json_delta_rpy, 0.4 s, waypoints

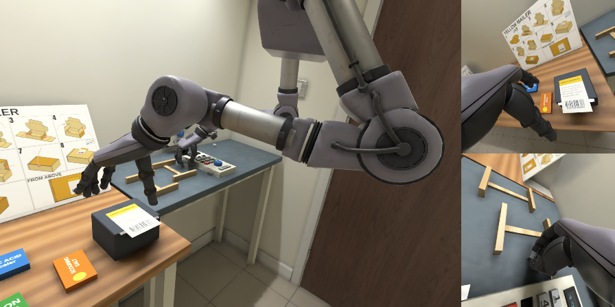R 370 -269 25, 0 0 -100, 82 57 0, 15, tips 15 31 124, 22 62 125, 5 61 125, -11 40 65, -27 38 59. L 260 300 188, 0 0 -100, -100 0 0, 96, tips 15 12 123, 26 -105 124, 5 -106 125, -16 -106 122, -40 -102 103. Base. Camera -12 673 443, 19 -93 -32, -96 -24 13

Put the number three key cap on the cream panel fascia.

{"right": {"position": {"x": -8.1, "y": -30.2, "z": 40.8}, "rotation": {"roll": -0.1, "pitch": 0.0, "yaw": -13.2}, "grip": 0.00, "thumb": {"thumb_x": 0.2, "thumb_y": 6.9, "thumb_z": -1.7}, "index": {"index_x": 0.0, "index_y": -4.0, "index_z": -1.0}, "middle": {"middle_x": 0.0, "middle_y": -2.1, "middle_z": -1.0}, "ring": {"ring_x": 0.0, "ring_y": 0.0, "ring_z": -4.3}, "little": {"little_x": 0.0, "little_y": 0.0, "little_z": -3.3}}, "base": {"forward": -0.1, "left": -0.2, "turn_left": 0.0}}
